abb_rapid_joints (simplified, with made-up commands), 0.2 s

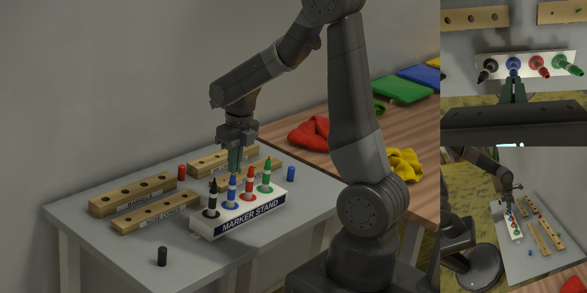R joints -6 29 103 0 49 6, 466 -21 154, 0 0 -100, 1 -100 0, 4. Torso joints 492. Base. Camera -517 1135 960, 60 -67 -44, -72 -69 8
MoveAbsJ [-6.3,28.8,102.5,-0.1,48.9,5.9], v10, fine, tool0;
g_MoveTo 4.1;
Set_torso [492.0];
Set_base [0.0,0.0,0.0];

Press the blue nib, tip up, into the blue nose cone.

MoveAbsJ [-6.3,29.7,103.1,-0.1,47.4,6.0], v40, fine, tool0;
g_MoveTo 0.3;
Set_base [-0.1,0.2,0.0];
